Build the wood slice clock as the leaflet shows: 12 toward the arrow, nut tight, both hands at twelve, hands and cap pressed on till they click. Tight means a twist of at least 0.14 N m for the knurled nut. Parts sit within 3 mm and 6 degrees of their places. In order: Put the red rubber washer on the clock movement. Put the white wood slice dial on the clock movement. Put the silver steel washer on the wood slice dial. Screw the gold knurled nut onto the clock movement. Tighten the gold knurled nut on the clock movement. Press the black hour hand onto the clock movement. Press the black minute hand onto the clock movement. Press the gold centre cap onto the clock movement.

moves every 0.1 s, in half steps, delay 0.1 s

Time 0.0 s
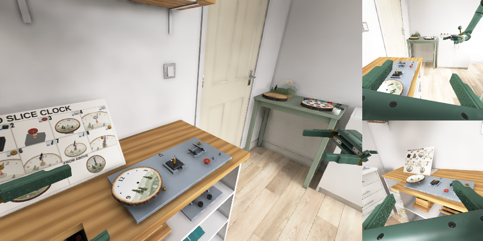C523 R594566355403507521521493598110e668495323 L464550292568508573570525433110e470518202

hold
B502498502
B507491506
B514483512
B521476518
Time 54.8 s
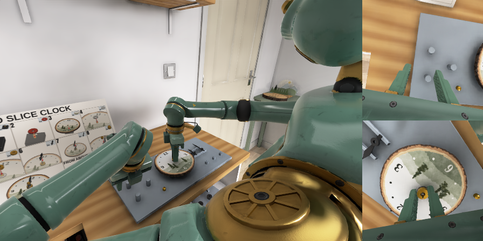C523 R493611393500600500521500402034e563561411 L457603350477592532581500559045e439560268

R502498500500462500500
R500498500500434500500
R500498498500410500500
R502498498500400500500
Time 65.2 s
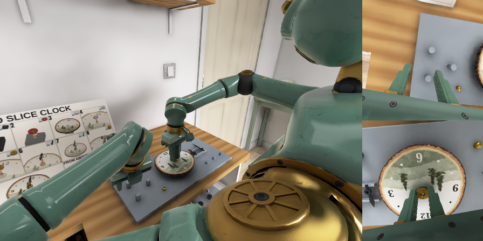C523 R493611394500600500426500432019e560534412 L457603350477592532581500559045e439560268

R502500500500596500500
R502500500500604500500
R502500500500606500500
R502500500500606500500
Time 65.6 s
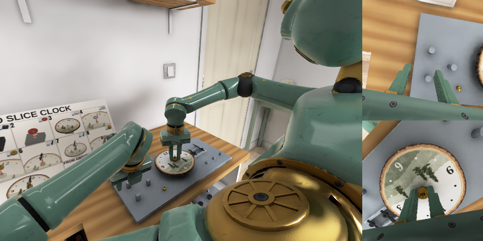C523 R493611393500600500400500493019e561536413 L457603350477592532581500559045e439560268

R504500501498608500500
R504500501498608500500
R504500501500608498500
R504500501500606498500
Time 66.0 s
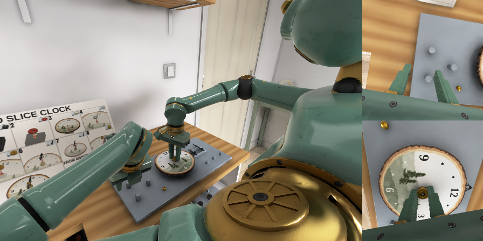C523 R493611393500600500434500575019e561539413 L457603350477592532581500559045e439560268

R504500499500608500500
R504500499500606500500e506524503
R504502499498606498500
R504502499498608498500
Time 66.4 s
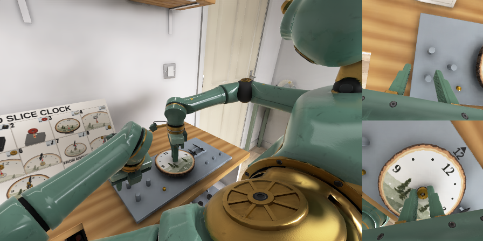C523 R493611394499600500500500600019e562543414 L457603350477592532581500559045e439560268

R504502499500608498500
R505502497500606500500
R505502497498606500500
R505500497498608500500
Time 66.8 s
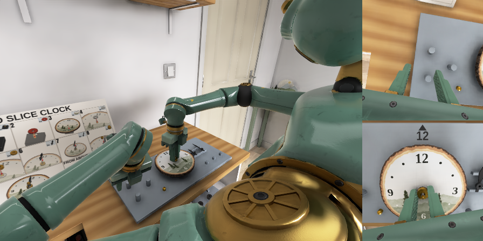C523 R493611394499600501574500568019e563547414 L457604350477592532581500559045e439560268

R505500497498608500500
R503500496498606500500
R503502496498606500500
R503500496498606500500
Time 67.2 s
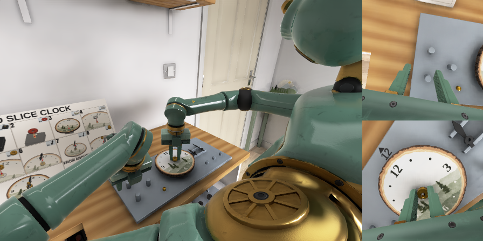C523 R493611394499600500600501492019e563552414 L457603350477592532581500559045e439560268

R503500496498608500500
R502500498498608500500
R500500498498608500500e499532492
R500500498498606500500
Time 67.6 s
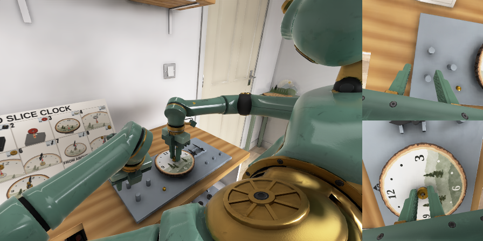C523 R493611394500600500562500421019e564558413 L457603350477592532581500559045e439560268

R500500498500602500500
R500500498500582500500
R500500500500554500500
R500500500500526500500
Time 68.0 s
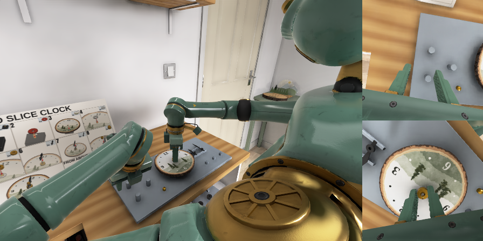C523 R493611393500600500498500400019e564562411 L457603350477592532581500559045e439560268

hold
hold
R502500500500500500514
R502500500500500500511
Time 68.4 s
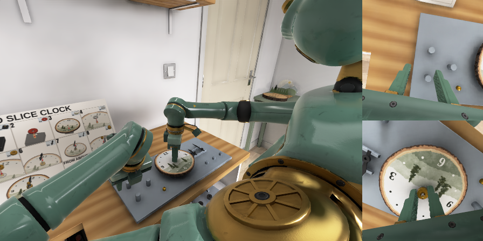C523 R493611393500600500491500400020e564562411 L457603350477592532581500559045e439560268

hold
R500498498
R500498498500496500500
R500498500500480500500
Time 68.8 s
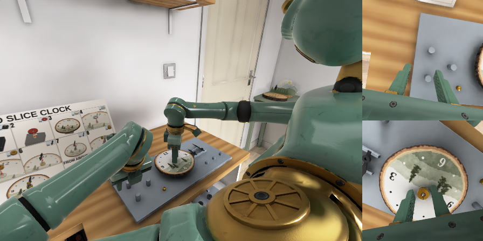C523 R493611393500600500492500400030e564562411 L457603350477592532581500559045e439560268

R500498500500460500500
R502498498500430500500
R502500500502404500500
R500500500502396500500
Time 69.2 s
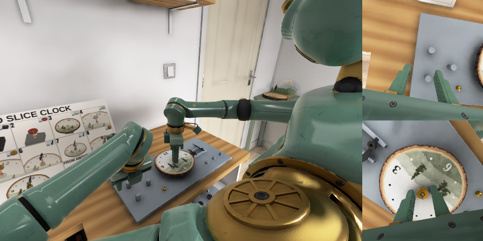C523 R493611394500600500533500406030e564558412 L457603350477592532581500559045e439560268

R500498498500394500500
R500498498500394500500
R502498500500394500500
R502498500500392500500
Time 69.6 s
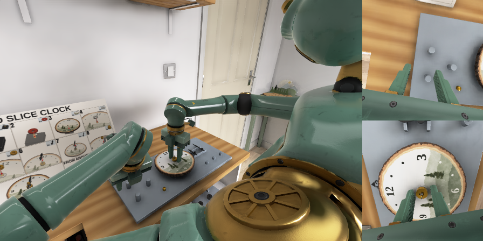C523 R493611393500600500591500459030e563553413 L457603350477592532581500559045e439560268

R500498500500392500500
R500498498502392500500
R500498498502392500500
R500498500500392500500e498486500
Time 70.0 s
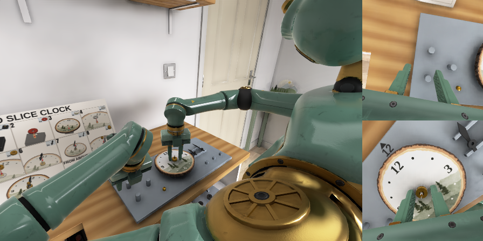C523 R493611393500600500591500540030e563547414 L457603350477592532581500559045e439560268

R500498500500392500500
R502500498500394500500
R502498498500394500500
R500498500500392500500
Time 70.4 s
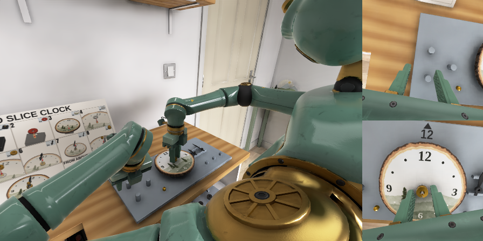C523 R493611393500600500532500595030e562544414 L457603350477592532581500559045e439559268

R500498500500392500500
R500500498500392500500
R500498498500394500500
R500498500500394500500
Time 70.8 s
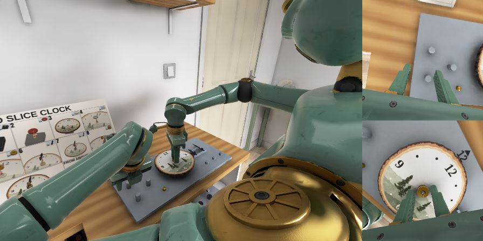C523 R493611393500600500443500582030e561540413 L457603350477592532581500559045e439559268

R500498500500392500500
R502500500500392500500
R502500500500392500500
R500498498500392500500
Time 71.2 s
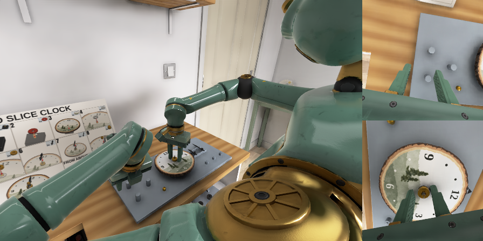C523 R493611394500600500403500524030e561536412 L457603350477592532581500559045e439559268

R500498498500394500500
R500498500500392500500
R502498500500396500500
R502500500500422500500
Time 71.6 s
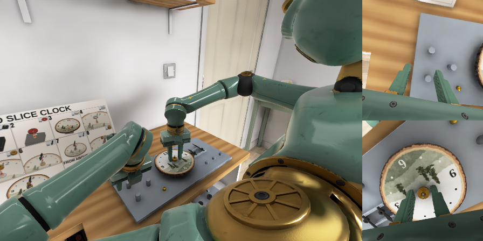C523 R493611394500600500416500445030e560534412 L457603350477592532581500559045e439559268

R500500498500450500470
R500498498500476500500
R500498500500498500500
R500498500500520500500
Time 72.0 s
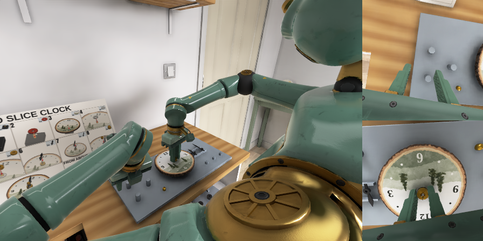C523 R493611393500600500439500421020e560533412 L457603350477592532581500559045e439559268

R500498500500542500500e505512505
R502498500500570500500
R502498500500594500500
R502498500500606500500
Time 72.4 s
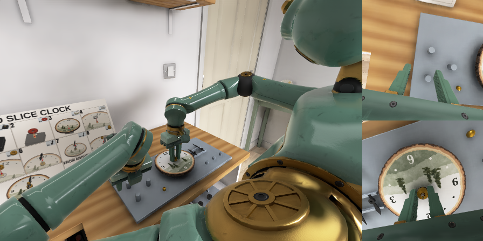C523 R493611393500600500412500452019e561536412 L457603350477592532581500559045e439560268

R502498500500608500500
R502500500500608500500
R502500500500608500500
R504500501500606500500
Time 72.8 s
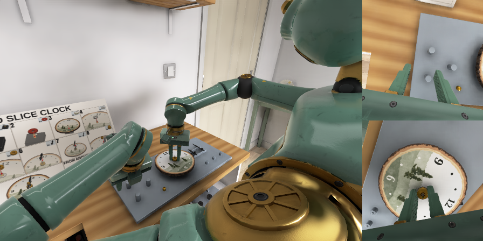C523 R493611393500600500405500532019e561538413 L457603350477592532581500559045e439560268

R504500501500608500500
R504500499498608498500
R504500499498608498500
R504500499500606500500
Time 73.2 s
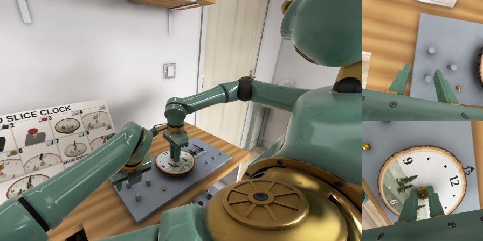C523 R493611394500600500460500592019e562541413 L457604350477592532581500559045e439560268

R504500499500606500500
R504502499498608498500
R504502499498606498500
R505502497500606498500e504526501
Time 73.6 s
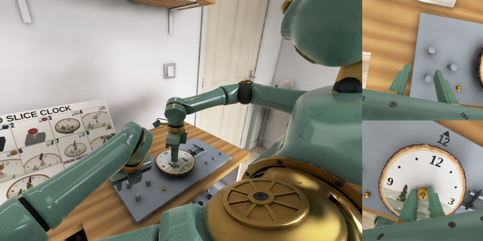C523 R493611394500600500540500592019e562544414 L457603350477592532581500559045e439560268

R505502497500608500500
R504502499498606500500
R504500499498608500500
R503500496498608500500
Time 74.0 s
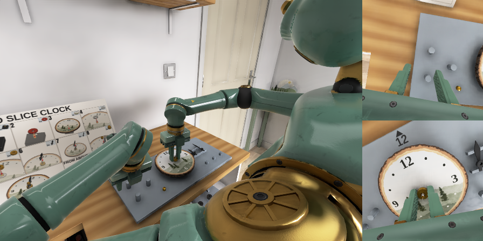C523 R493611394499600500594500534019e563550414 L457603350477592532581500559045e439560268

R503500496498608498500
R503500496498606498500
R502500498500606500500
R502500498500606500500
